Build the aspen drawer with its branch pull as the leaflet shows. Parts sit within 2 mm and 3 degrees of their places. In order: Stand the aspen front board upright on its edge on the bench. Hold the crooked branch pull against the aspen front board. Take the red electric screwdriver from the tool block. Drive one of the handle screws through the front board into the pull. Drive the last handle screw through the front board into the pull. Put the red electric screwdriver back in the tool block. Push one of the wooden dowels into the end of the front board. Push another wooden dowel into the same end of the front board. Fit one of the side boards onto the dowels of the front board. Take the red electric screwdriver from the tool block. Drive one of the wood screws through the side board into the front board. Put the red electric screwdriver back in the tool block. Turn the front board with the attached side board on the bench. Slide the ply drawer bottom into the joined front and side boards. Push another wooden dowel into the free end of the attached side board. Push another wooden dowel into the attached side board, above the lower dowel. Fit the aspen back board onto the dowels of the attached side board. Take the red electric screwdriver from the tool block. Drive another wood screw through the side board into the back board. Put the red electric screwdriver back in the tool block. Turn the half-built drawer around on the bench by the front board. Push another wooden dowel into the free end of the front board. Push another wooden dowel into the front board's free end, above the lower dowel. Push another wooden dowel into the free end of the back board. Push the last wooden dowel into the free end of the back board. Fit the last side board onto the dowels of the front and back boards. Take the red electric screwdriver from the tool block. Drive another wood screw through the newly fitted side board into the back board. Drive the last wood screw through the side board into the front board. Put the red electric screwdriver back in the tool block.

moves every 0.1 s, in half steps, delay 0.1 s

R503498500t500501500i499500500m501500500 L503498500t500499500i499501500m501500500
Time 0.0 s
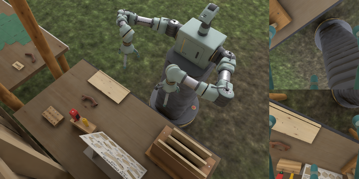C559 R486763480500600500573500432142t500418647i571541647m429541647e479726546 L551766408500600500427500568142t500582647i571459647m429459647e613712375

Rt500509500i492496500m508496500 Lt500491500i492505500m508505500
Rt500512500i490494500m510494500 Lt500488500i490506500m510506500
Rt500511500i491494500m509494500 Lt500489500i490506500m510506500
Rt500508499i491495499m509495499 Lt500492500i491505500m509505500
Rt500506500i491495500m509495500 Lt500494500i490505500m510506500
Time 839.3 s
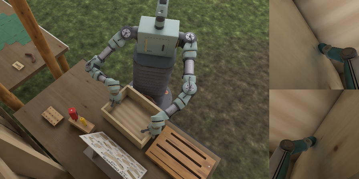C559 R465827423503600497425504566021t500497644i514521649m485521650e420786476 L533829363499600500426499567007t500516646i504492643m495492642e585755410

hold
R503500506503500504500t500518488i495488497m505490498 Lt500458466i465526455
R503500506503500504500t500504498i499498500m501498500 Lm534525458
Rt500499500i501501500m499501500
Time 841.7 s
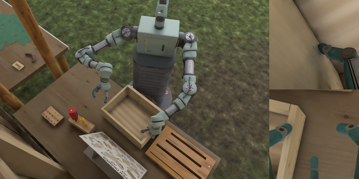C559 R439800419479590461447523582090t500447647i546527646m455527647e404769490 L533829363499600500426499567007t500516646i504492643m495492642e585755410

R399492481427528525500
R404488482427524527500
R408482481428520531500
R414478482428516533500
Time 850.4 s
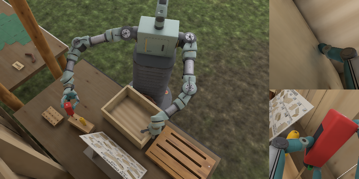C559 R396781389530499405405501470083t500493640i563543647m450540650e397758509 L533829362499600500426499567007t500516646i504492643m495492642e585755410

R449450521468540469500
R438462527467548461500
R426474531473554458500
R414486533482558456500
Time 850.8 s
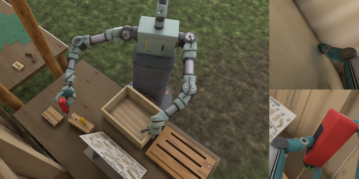C559 R390773390513483402402511485083t500493639i563543647m450541650e397761514 L533829362499600500426499567007t500516646i504492643m495492642e585755410

R405500528495558460500
R400514523506558464500
R398526511520556472500
R396534498527552481500
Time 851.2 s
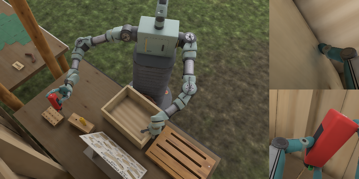C559 R375772394480477405406531513083t500493639i563543647m450541650e400769518 L533829363499600500426499567007t500516646i504492643m495492642e585755410

R394540486537552492500
R393540478541554501500
R398538473544558509500
R408530473543562515500
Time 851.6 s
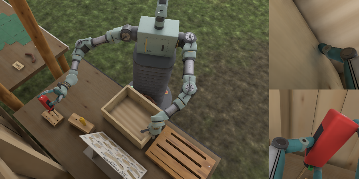C559 R358779393453494412416534542083t500493639i563543647m450541650e400769514 L533829363499600500426499567007t500516646i504492643m495492642e585755410

R429522474540566520500
R452510478535568524500
R473502484531566527500
R488498490525560526500
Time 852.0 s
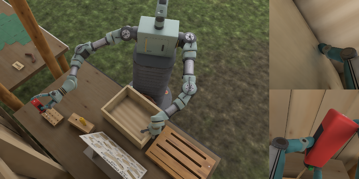C559 R345785390428505431433516572083t500493639i563543647m450541650e402770499 L533829362499600500426499567007t500516646i504492643m495492642e585755410

R499500494518548523500
R504506497511534516500
R504512499
R504512501
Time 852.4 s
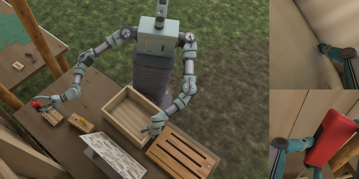C559 R342786389411502454454500589083t500493639i563543647m450541650e409776485 L533829362499600500426499567007t500516646i504492643m495492642e585755410

R503510504
hold
R503500504
hold
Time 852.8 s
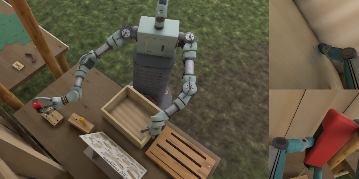C559 R342788389410501457457499590083t500493639i563543647m450541650e411777483 L533829362499600500426499567007t500516646i504492643m495492642e585755410

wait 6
R504496501
R506498499
R509504494
R512508490
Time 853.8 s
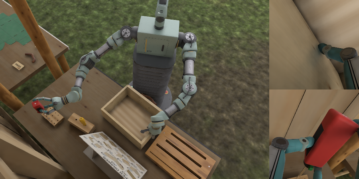C559 R342789389410501457457499590083t500493639i563543647m450541650e411777483 L533829362499600500426499567007t500516646i504492643m495492642e585755410

R514512487
R514512489
R511512494
R508510499
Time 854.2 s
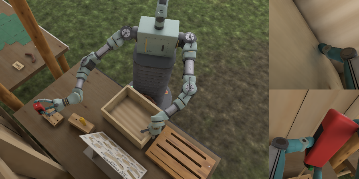C559 R344791387410501457457499590083t500493639i563543647m450541650e413779481 L533829362499600500426499567007t500516646i504492643m495492642e585755410

R504510501
R504510501
R502508502
hold
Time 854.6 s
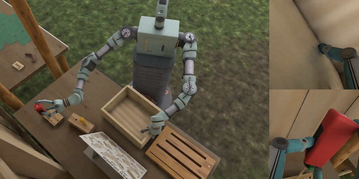C559 R344793386410500457457499590083t500493639i564542647m450541650e414779480 L533829362499600500426499567007t500516646i504492643m495492642e585755410

R503504504
R503500504
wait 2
R502494502
R502490502
